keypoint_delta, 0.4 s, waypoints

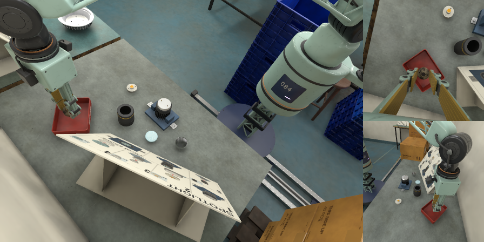R -268 603 378, 0 100 0, 84 0 -54, 40. Base. Camera 678, 16 84 51, 98 -19 0

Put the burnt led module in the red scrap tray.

R499542499508499496493499506 B500500500
